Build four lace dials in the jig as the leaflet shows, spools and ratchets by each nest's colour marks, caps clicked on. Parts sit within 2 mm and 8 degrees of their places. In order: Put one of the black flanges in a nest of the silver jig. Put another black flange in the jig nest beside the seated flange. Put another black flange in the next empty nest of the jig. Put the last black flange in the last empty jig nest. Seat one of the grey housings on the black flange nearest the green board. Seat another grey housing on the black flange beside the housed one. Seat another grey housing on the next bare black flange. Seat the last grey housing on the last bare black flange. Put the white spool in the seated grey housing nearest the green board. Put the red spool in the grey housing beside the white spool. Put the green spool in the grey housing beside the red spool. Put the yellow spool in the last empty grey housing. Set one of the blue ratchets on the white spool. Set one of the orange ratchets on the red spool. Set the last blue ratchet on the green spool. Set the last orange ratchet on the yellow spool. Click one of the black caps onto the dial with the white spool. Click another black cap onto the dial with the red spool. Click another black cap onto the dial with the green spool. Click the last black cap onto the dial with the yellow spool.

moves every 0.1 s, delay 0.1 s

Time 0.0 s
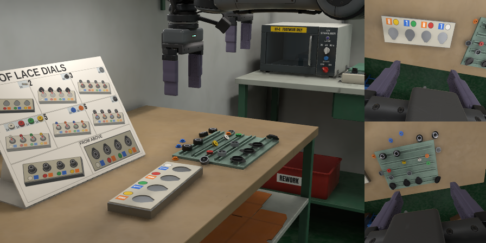C515 R539543613500600500548500588094e617499568 L500554517500600500548500588094e567501457

hold
L500500499
L500500494501500501500
L501501486502500503500
L502501478502500505500
L502499470502500507500
L502496463503501509500
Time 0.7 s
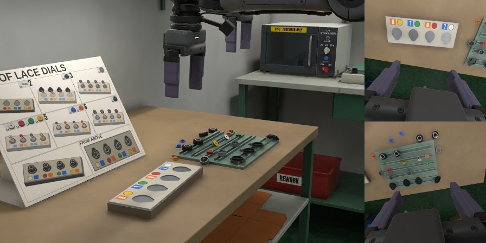C515 R539543613500600500548500588094e617499568 L500555511496600502548500588094e572502451

L504492459503502510500
L505487457502503511500
L505481458501504513500
L505476461501504513500
L505473466501505512500
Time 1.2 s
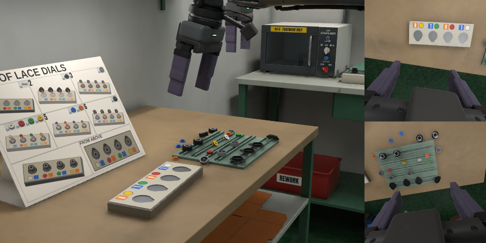C515 R539543613500600500548500588094e617499568 L503548489475597507552507585094e588499430

L505474473500506510500
L505476479499505509500
L504481486500504507500
L502488492500502504500
L502495498
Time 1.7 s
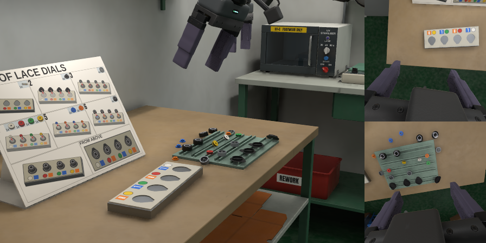C515 R539543613500600500548500588094e617499568 L505535474459590510558517580094e601490415

hold
L500500500500500500500
hold
hold
R500503500 L500503500e503504503
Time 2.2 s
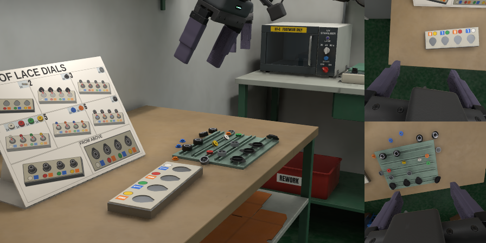C515 R539543613500600500548500588094e617499568 L506533474457590511558518580094e601489413

R500509500e500509500 L500510500e503510503
R500517500e500516500 L501517501e501516501
R500523500e500520500 L500523500e498519497
R500525500e501521500 L500526500e497520496
R500523500e501521500 L499523499e499520498
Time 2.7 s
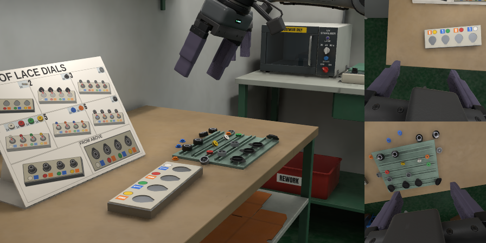C515 R539550613500600500548500588094e617505568 L506541474458590511558518580094e602496414

R500520500e500520500 L500519500e501520500
R500519500e500520500 L500518500e501520501
R500519500e500520500 L500520500e500520500
R500519500e500520500 L500520500e500520500
R500516500e499520500 L500516500e501520502
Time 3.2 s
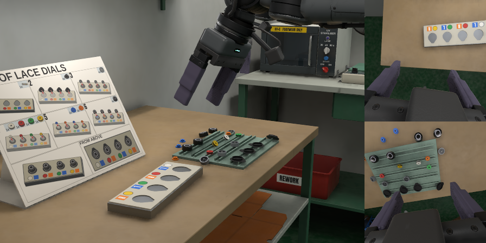C515 R539562613500600500548500588094e617517568 L506553474457590511557518580094e601507413

R500509500e499516500 L500509500e502517503
hold
hold
hold
hold
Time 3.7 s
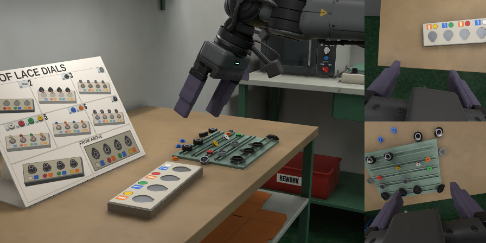C515 R539566613500600500548500588094e617523568 L506557474457590511558518580094e602513414

hold
R501501500
R503503498
R508507495500501500500
R514512491
R520516487500501500500
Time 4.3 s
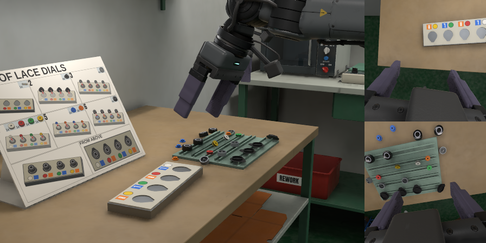C515 R541568612500600500549500587094e619524567 L506557474457590511558518580094e602513414

R525520483500502500500
R530521480500503500500
R535521477500503500500
R539521474500502500500
R542519472500503500500
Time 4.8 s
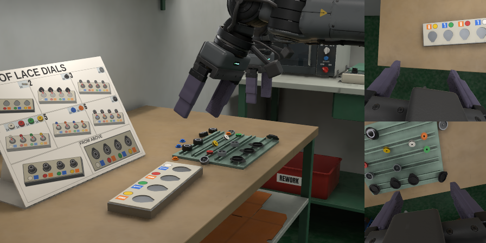C515 R556578602500600500552500585094e635526558 L506557474458590511558518580094e602513414

R543516471500503500500
R544513471500503500500
R544510472500504500500
R543506472500503500500
R540503474500503500500
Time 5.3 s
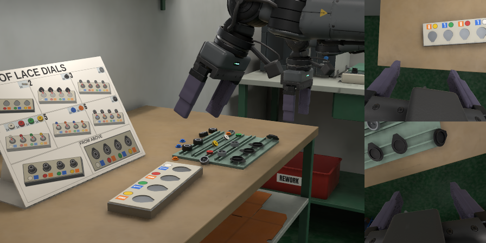C515 R580586586500600500558500582094e660521545 L506557474458590511558518580094e602513414

R537500476500503500500
R532498479499503500500
R528497483499503500500
R522497486e517485490
R516497490500501499500e513489495
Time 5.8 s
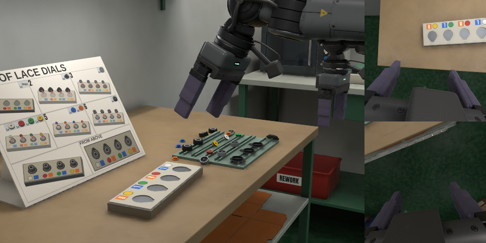C515 R600586574499600500562501578094e679510535 L506557474458590511558518580094e602513414

R510497493e508493498
R505499497
hold
hold
hold
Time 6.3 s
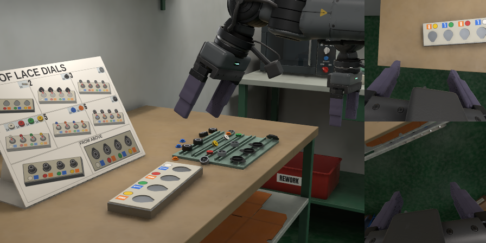C515 R605585571500600500563500578094e683506533 L506557474457590510558518580094e602513414

B505504500
B513511500
B523518500
B532525500
B538531500
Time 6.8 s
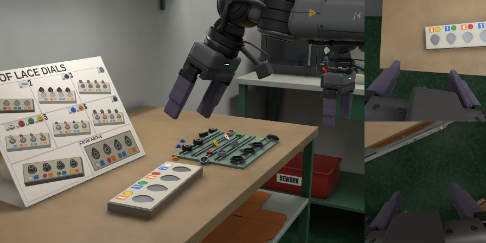C515 R598585570500600500563500578094e676506532 L499557473457590510558518580094e595513412

B543535500
R499500499500501500500 B547537500
B549538500
B549539500
B547537500
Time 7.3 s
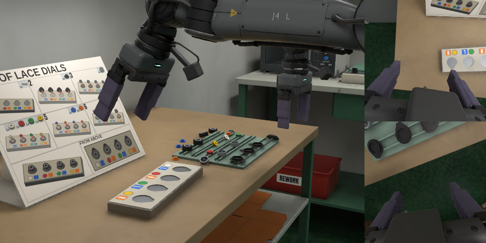C515 R567585565500600500563500577094e645506527 L468557468457590511558518580094e564513407

B543534500
B537530500
B530524500
B522517500
B513510500
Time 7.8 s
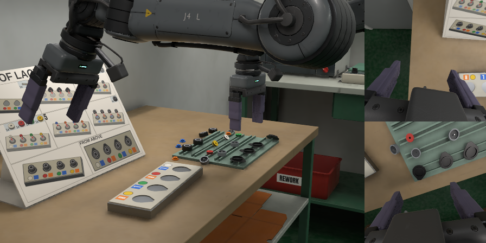C515 R538585559500600500563500577094e617507522 L439557462457590510558518580094e535513403

hold
hold
hold
hold
hold
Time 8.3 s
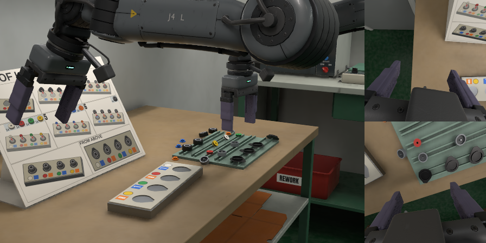C515 R535585559500600500563500577094e613507522 L436557462458590511558518580094e532513402

hold
R500505500500500500460
R500511500500500500460
R500518500500501500460
R500524501500503500500
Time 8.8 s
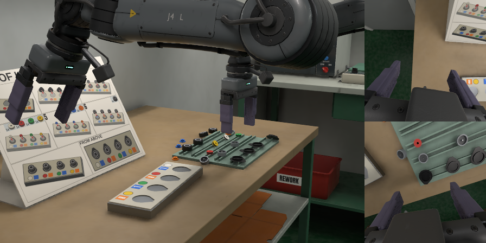C515 R535588559500600500563500577094e611507520 L436557462457590511558518580094e531513402

R500526501500504500500
R500523500500503500460
R500516500500501500472
R500509500
R501505501
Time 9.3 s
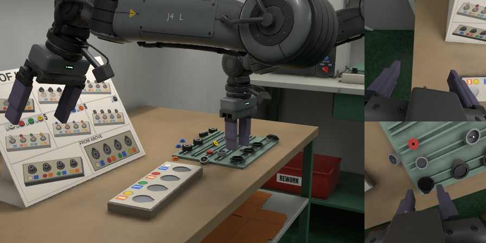C515 R534600559500600499567500574038e604509515 L435557462457590510558518580094e531513402

hold
R500501500
hold
hold
hold
R500505500
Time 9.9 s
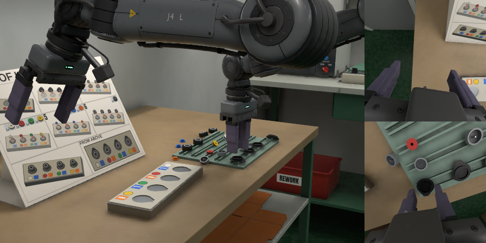C515 R535601560501600499567500574038e603510515 L436557462457590511558518580094e531513402

R500510500
R499510500
R500509500
R501507500
R500504500
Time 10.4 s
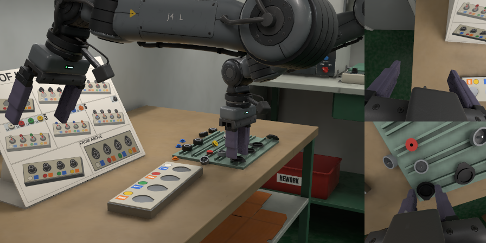C515 R535606559500600499567500574038e601511514 L435557462457590511558518580094e531513402

R500502501
hold
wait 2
R500500500500500500463
hold
hold
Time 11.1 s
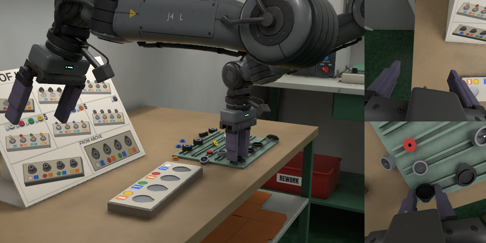C515 R535607560500600499567500574038e601511514 L436557462457590511558518580094e531513402

hold
hold
hold
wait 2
R500494499
R499486499
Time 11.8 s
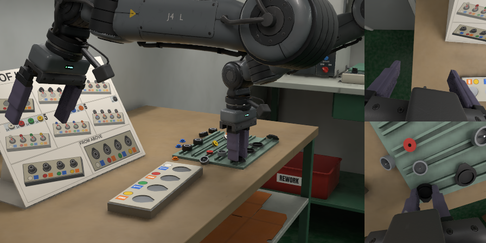C515 R535606560500600499567500574027e601511514 L435557462457590511558518580094e531513402

R493479497501496500500
R485476491500492500500
R473483483500489500500
R461492476499487500500
R458498473499486500500
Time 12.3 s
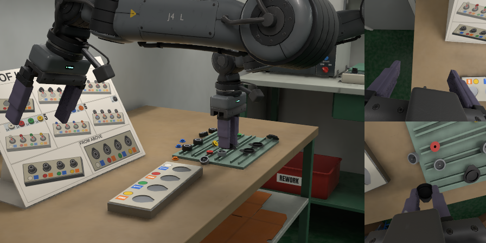C515 R526597554500600500556500583027e607512525 L436557462458590510558518580094e531513402

R457500472499486500500
R458500473500486500500
R459501475500487500500
R466506478499488500500
R474510482499491501500
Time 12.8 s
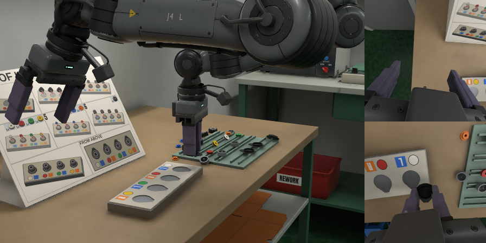C515 R503597539501600501533499594027e591521544 L435557462457590510558518580094e531513402

R486511490499495501500
R495509497
R500506500
R500503500
hold
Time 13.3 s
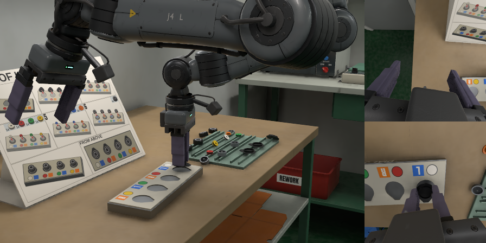C515 R498602535500600499527501596027e584523542 L436557462457590510558518580094e531513402

hold
R500500500
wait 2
R500504500
R501508501
R501508501
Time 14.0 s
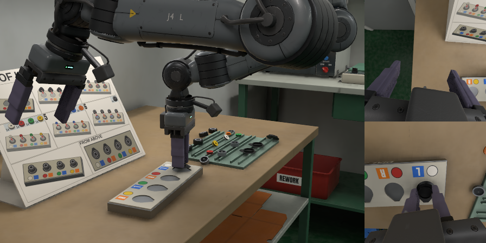C515 R498603535500600499527501596027e583523541 L436557462457590511558518580094e531513402

R501506501
R500503500
R500502500
hold
hold
R500501500500500500510
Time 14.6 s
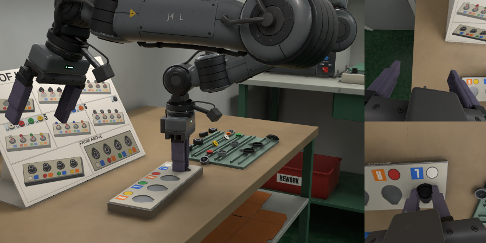C515 R498605536500600499527501596027e583523540 L436557462457590511558518580094e531513402

hold
hold
hold
hold
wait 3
R500494501
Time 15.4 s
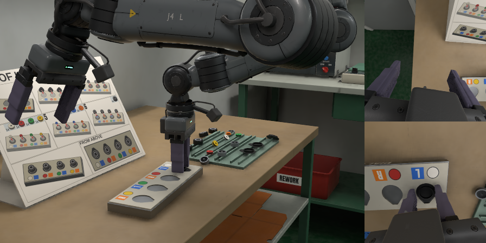C515 R498606535500600499527501596037e583523540 L436557462457590510558518580094e531513402

R502486502500498500500
R509480508500490500500
R518479516500481500500
R529486526500475500500
R537495532500471500500
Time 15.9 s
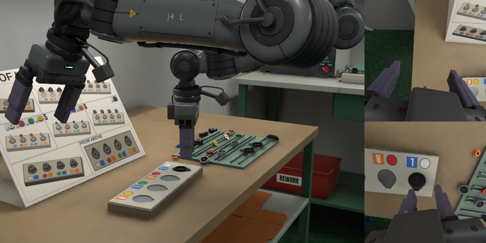C515 R503597541500600499506501600037e589522544 L435557462457590511558518580094e531513402

R541499534500470500500
R540500534500470500500
R540501535501470500500
R540501535501470500500
R541500535500469500500
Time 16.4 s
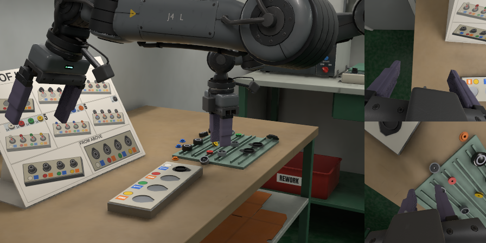C515 R526596560500600500450500587037e606514536 L436557462458590511558518580094e532513402

R539501534500470500500
R534504529500474500500
R527508523500479500500e504498503
R515510513500488500500e506499509
R506510505e505499510
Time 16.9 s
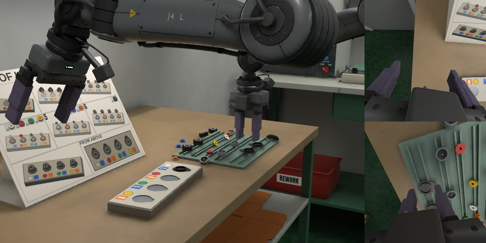C515 R544599576500600500416500554037e609511529 L436557462457590511558518580094e531513402

R501507501e503500506
R500503501501500500500e502500503
Re501500501
R500500500500500500500
hold
hold
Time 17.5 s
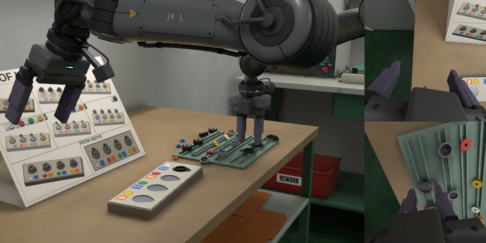C515 R544601577500600500415500552037e611511531 L436557462457590511558518580094e531513402

R500505500
R499510501
R499511501
R500509501
R501506500
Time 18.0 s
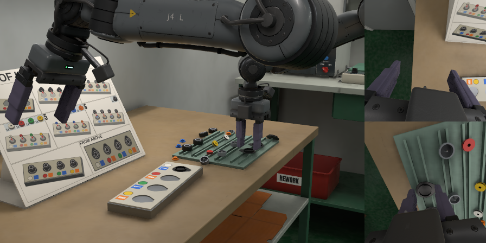C515 R544605577500600500415500552037e611511534 L435557462457590511558518580094e531513402

R500504500
hold
hold
hold
R500500500500500500463
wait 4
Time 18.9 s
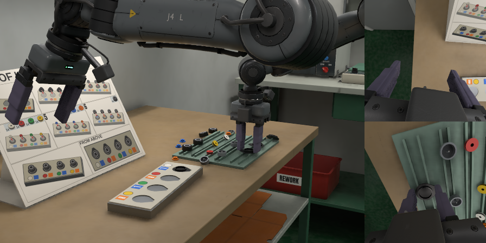C515 R544607577500600500415500552037e611511536 L436557462457590511558518580094e531513402

hold
hold
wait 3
Re502499506
Re506497516
R500500500e508496522
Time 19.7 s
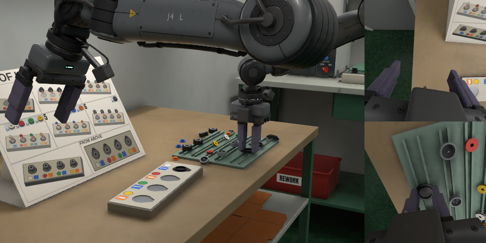C515 R544607577500600501415499552028e611511537 L435557462457590510558518580094e531513402

Re508496524
R500499499e507496524
R500494499e506496518
R500487499500501500500e503498504
R496481496500512500500e497502480
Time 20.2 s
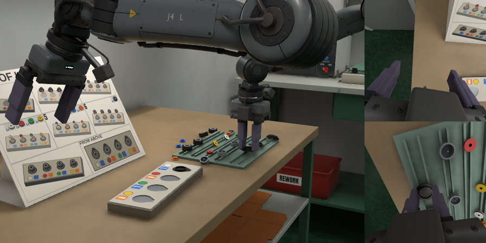C515 R544605577500600501415499552028e616509549 L436557462457590511558518580094e531513402

R491478491499525500500e488507461
R485484484499531500500e485507461
R481491481500532500500e489504471
R480496479500533499500e494502485
R480499478500533499500e497501496
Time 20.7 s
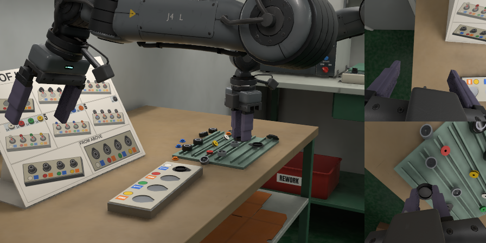C515 R537596569500600500451500587028e611511533 L435557462457590510558518580094e531513402

R479499479500532500500
R478500479500532501500
R479500478500532500500
R479500478500532500500
R479500478500532500500
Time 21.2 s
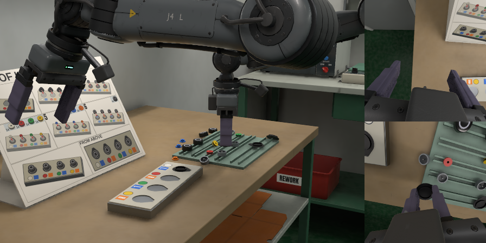C515 R526596557500600500513500599028e609512534 L436557462457590510558518580094e531513402

R479500478500532500500
R479500478500532500500
R479500479500532500500
R479500479500532500500
R479500478499532500500
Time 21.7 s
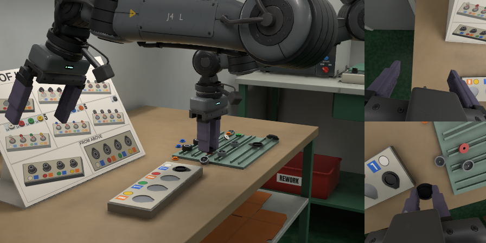C515 R514596545500600500569500573028e601517540 L436557462457590510558518580094e531513402

R479500478499532500500
R479500478500532499500
R479500478500532499500
R478499478500532500500
R479500477500532500500
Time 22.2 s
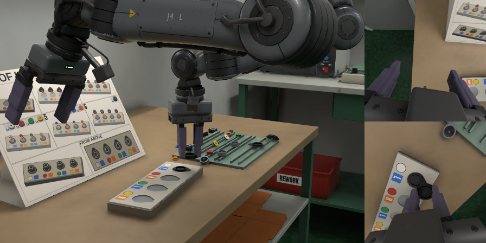C515 R502596532500600499598500518028e587522541 L435557462457590510558518580094e531513402

R479501479500532499500
R480505480500532499500
R482510482500530500500
R489511488500520500500
R496510495500508500500
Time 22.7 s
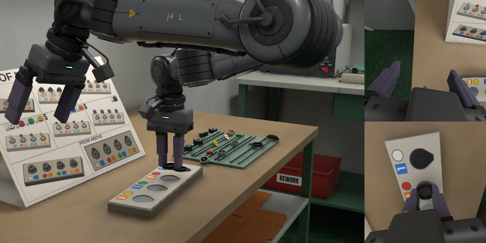C515 R492599521501600499592499460028e572524530 L435557462457590510558518580094e531513402

R500507500
R501503500
hold
R500501500
hold
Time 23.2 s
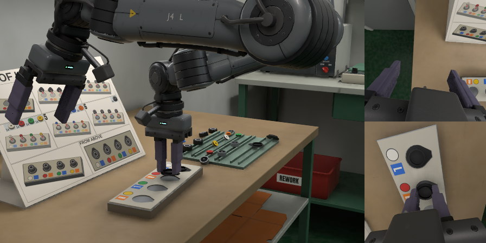C515 R491602520501600499590499457028e571523525 L436557462457590511558518580094e531513402

hold
hold
R500503499
R500507499
R500507499
R499505500
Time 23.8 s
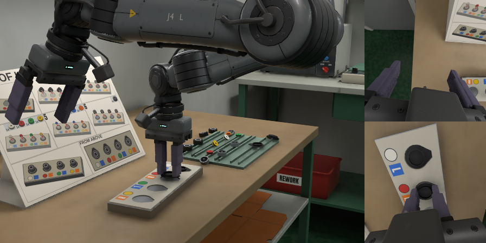C515 R492604520501600499590499457028e571522524 L436557462457590511558518580094e531513402

R500504501
R500502500
hold
hold
hold
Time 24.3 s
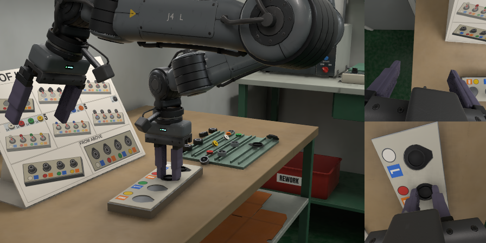C515 R491605520501600499590499457028e570522522 L436557462457590511558518580094e531513402

R500501500500500500510
hold
hold
hold
hold
hold
